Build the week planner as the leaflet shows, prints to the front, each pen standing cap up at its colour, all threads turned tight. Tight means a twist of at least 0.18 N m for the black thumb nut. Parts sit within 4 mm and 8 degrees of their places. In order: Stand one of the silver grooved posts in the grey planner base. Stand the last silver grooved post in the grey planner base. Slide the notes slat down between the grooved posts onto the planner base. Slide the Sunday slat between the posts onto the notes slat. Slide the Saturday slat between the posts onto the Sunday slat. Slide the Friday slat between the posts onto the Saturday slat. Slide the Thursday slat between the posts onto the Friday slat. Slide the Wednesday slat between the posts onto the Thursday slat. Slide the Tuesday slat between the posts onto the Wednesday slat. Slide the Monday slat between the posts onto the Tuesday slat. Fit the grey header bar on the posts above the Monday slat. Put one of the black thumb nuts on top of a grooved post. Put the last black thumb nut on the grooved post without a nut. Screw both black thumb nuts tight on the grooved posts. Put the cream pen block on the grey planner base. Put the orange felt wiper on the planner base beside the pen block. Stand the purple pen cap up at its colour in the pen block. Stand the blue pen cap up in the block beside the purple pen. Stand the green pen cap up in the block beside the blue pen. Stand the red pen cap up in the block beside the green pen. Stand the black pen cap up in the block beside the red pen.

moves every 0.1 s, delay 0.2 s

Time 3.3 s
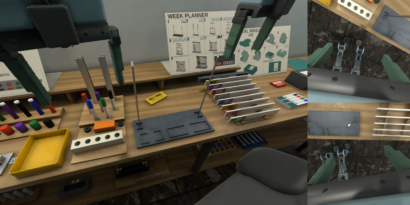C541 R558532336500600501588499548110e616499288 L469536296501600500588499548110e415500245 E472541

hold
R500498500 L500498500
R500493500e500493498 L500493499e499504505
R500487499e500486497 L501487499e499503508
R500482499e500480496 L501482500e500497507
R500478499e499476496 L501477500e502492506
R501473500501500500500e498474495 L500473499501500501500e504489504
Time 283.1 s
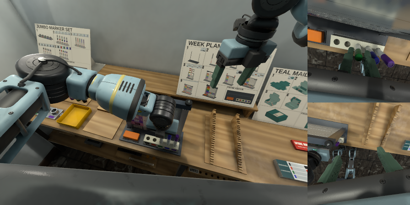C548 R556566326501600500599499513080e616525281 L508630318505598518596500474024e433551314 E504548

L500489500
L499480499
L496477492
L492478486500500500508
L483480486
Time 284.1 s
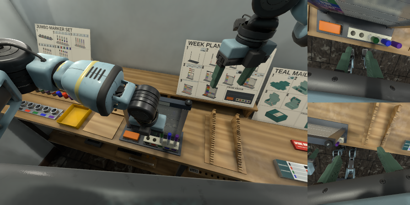C548 R556566326501600500599500513080e616525281 L489615314506598517596499473032e412541310 E504548

L438499521500501501500e442498470
L439500523e448500468
L443499530e457500469
L447499538500500500500e468501474
L454499546e482501484
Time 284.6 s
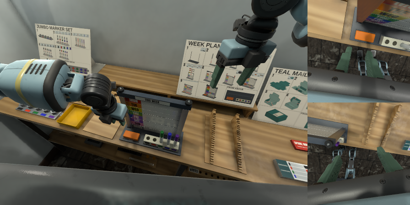C548 R557566326501600500599499513080e616525282 L456615327505598518596500472032e383541295 E504548

L462499553e495501496
L470498559500501500500e506501506
L476499561e515503514
L479498563e523504520
L481499563e528506523
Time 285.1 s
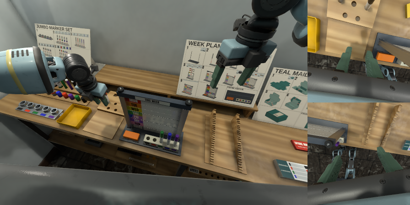C548 R557566326501600500599499513080e616525281 L436614355506599516596499472032e381542293 E504548

L483500557e531508523
L485501550501501501500e533510521
L489508538e530512517
L494519524e524515513
L498522512
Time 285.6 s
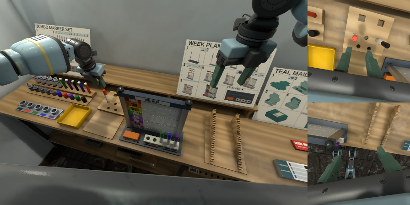C548 R556566326501600500599499513080e616525281 L426616384505599516596500471032e397547305 E504548

L500517505
L501510501
hold
hold
hold
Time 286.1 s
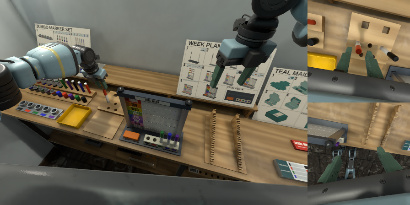C548 R556566326501600500599499513080e616525281 L425623387505599516596500471032e401551307 E504548

L500508499
L500515499500499500500
L500519499
L500518500
L500516500
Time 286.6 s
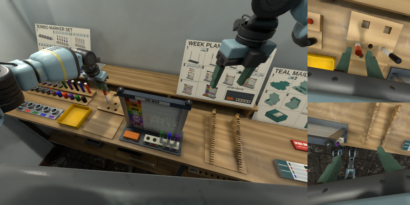C548 R557566326501600500599499513080e616525281 L425628387505599516596500472032e402554307 E504548

L500511500
L500506500
hold
hold
L500499500500500500468
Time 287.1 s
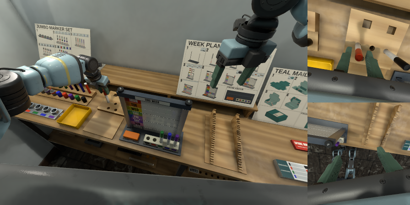C548 R557566326501600500599499513080e616525281 L425634387505599516596500472032e403557307 E504548

hold
L500500500
hold
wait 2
L500491500
L500482500
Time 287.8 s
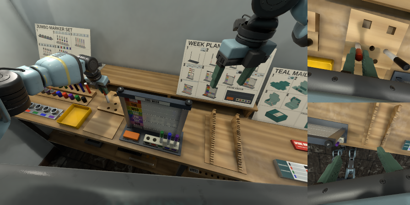C548 R557566326501600500599499513080e616525281 L425633387505599516596500472016e403557307 E504548

L501474498
L502474493e490481497
L505477483
L509484471499500500500
L513491458
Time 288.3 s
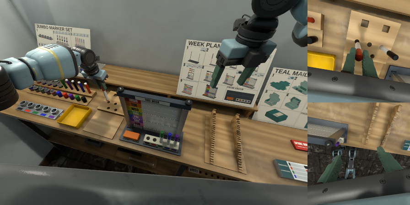C548 R556566326501600500599499513080e616525281 L427621383505598517596500472016e397549304 E504548

L517494449
L519496443e471489479
L520496440499499499500e476490481
L522496439e481493483
L525495440499499500500e487495488
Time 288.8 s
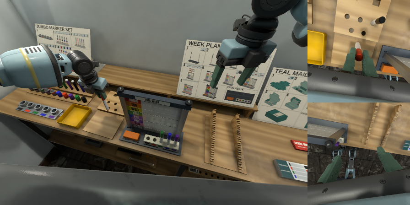C548 R557566326501600500599499513080e616525281 L436617356505598517596500472016e382543294 E504548

L532495444e497495497
L538496449e508496507
L547495457e520495517
L552495463499499500500e532496525
L557495471e543496530
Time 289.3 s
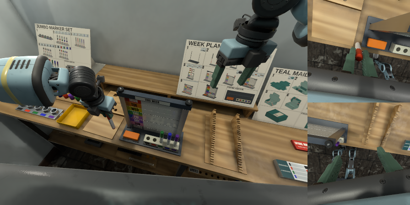C548 R557566326501600500599499513080e616525281 L455614327505598517596500473016e382540294 E504548

L560496477e552497531
L560497481500500500500e557498529
L558496484e557499523
L549501491e549502516
L538506500500499499500
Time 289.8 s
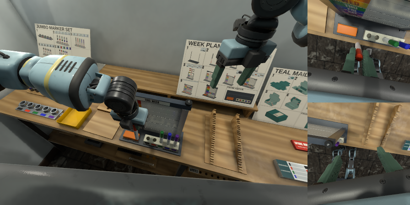C548 R556566326501600500599499513080e616525281 L487612315504599517597500474016e410539309 E504548

L525513510
L515516517
L507516514
L503513506
L501507502
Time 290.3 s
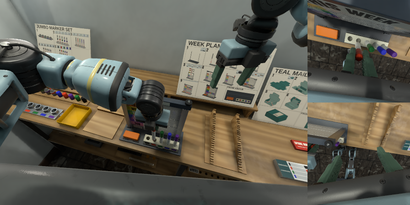C548 R556566326501600500599499513080e616525281 L500618319505599516597500475016e423544313 E504548

hold
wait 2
L500501501
hold
L500502501
L500504501
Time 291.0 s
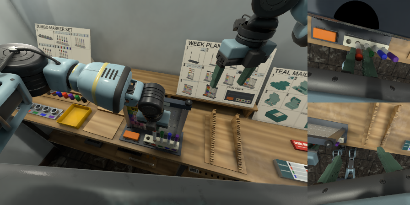C548 R557566326501600500599499513080e616525281 L500621320505599516597499475016e424545313 E504548

L500505500
L500504500
L500504500
L500504500
hold
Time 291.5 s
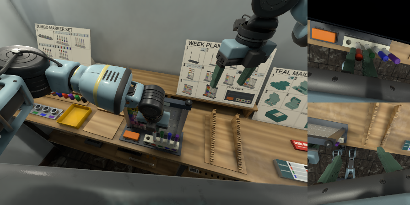C548 R557566326501600500599499513080e616525281 L500623320505599517597499475016e424546313 E504548

hold
hold
L500506499
L501512498501501500500
L501515499
L500513499e502505500
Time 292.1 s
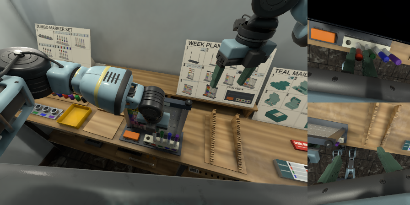C548 R557566326501600500599499513080e616525281 L500625320505599517597499475016e424549313 E504548

L500508499e501501500
hold
hold
hold
L500500500500500500510
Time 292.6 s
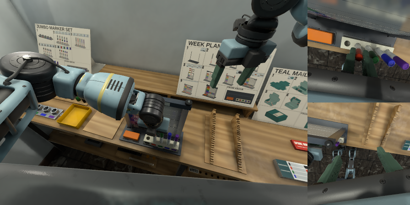C548 R557566326501600500599499513080e616525281 L500630320505598517597500474016e425550313 E504548

L500500500500500500508
hold
hold
L500498500
L500489500
L499480499
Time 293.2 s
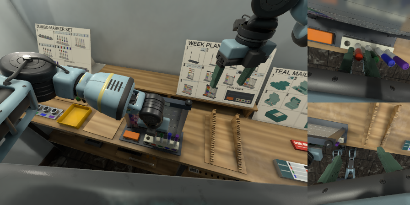C548 R557566326501600500599499513080e616525281 L500630320505598517597500474024e425550313 E504548

L497476493
L492477486500500500508
L482481485
L471484489
L457490499e457489488
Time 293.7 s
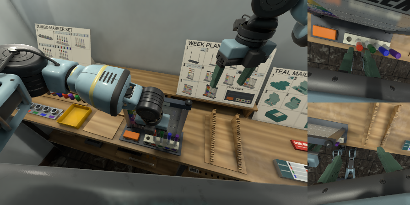C548 R556566326501600500599499513080e616525281 L497619316505598518597499474031e420543312 E504548

L446495509e446491481
L439498514499501500500e440496474
L436499516e440498468
L437499520e446500465
L440498525e455501465
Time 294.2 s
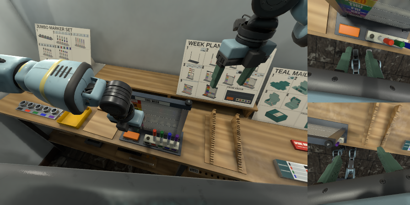C548 R557566326501600500599499513080e616525281 L470615318506598517596499473032e391540300 E504548

L450499535500501501500e470501474
L463499544e488501488
L479498555e506500505
L494499563e521500519
L506500566e533502528
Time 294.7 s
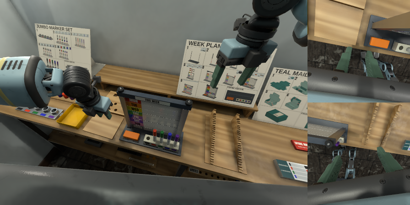C548 R557566326501600500599499513080e617525281 L444614337505598517596500472032e378540291 E504548

L513498565e540504531
L515499560501501500500e543506529
L514501554
L510509540
L507519524
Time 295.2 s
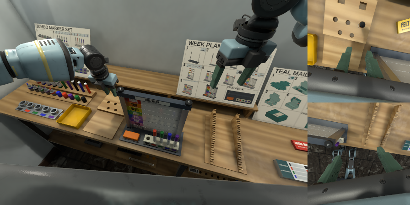C548 R556566326501600500599499513080e616525281 L447614370505599516596500471032e399543305 E504548

L504521512
L503517504
L502510500
hold
hold
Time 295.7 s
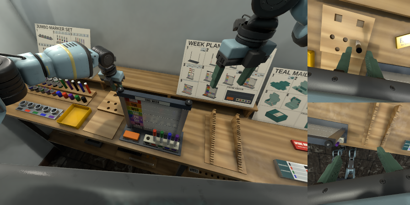C548 R556566326501600500599499513080e616525281 L449623380505599516596500471032e406549308 E504548

L500501500
hold
hold
L500507500
L500514500
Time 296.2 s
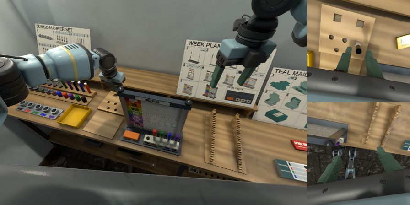C548 R557566326501600500599499513080e616525281 L449623380505598517596500471032e406549309 E504548

L500519500
L501518500
L501516499e505505502
L500511500
L500505500
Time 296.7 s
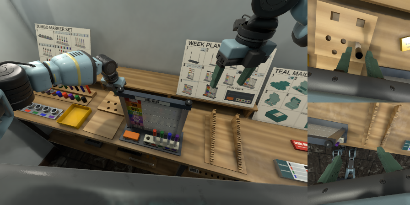C548 R557566326501600500599499513080e616525281 L449632380505599516596500471032e408554309 E504548

hold
hold
L500500500499500500468
hold
hold
hold
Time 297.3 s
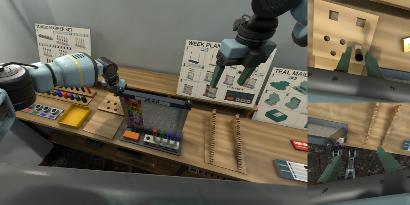C548 R557566326501600500599499513080e616525281 L449633380505599516596500471023e409554309 E504548

hold
hold
L500491500
L499481500
L499474498
L499473493
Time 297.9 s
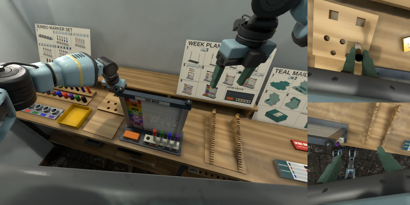C548 R556566326501600500599499513080e616525281 L449631380505599516596500471016e407552309 E504548

L496477482
L492484469e470483487
L489491454e462484480
L487494442e458488474
L487494437e459491471
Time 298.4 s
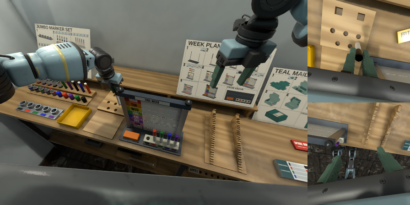C548 R556566326501600500599500513080e616525281 L447619369505598517596500471016e394544303 E504548

L490496435499499500500e464494471
L500496437e473496477
L512494441e485496486
L527495449
L541493459499499500500
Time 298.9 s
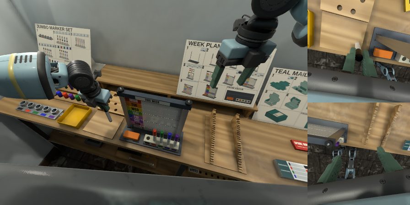C548 R557566326501600500599499513080e617525282 L444615336505598517596500472016e377540290 E504548

L553494470
L560496479499499500500e549494535
L562496484e556493534
L559496487e556496528
L548503494
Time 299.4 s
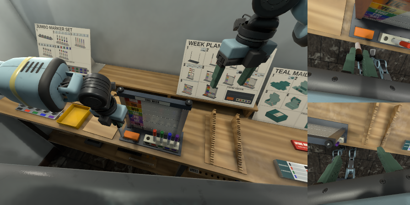C548 R556566326501600500599499513080e616525281 L470612318504599516597500474016e397537304 E504548

L536508504500500500500
L523514512
L514516517
L506515513
L502511506
